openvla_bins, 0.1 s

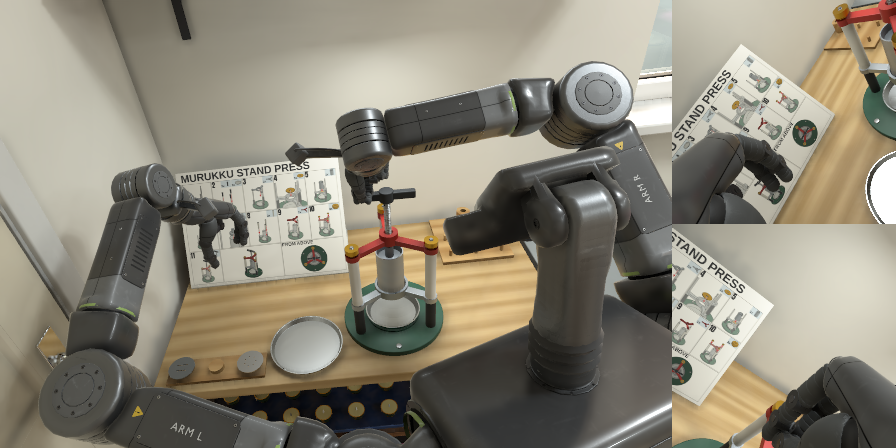R 47 -47 851, 11 72 68, 1 -69 72, 0, tips 15 48 120, 24 49 125, 3 44 122, -10 44 55, -22 43 49. L -208 49 879, 11 81 58, -47 56 -68, 59, tips 15 -10 124, 24 -84 125, 7 -84 125, -10 -41 66, -21 -39 60. Base. Camera 794, -11 -81 -58

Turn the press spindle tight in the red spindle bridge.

129 127 129 128 128 128 0 127 123 129 128 131 128 128 130 129 128 128 128 128 128 128 128 128 128 128 128 128 157 128 128 128 128 128 128 128 128 128 128 128 128 128 128 128 128 128 128
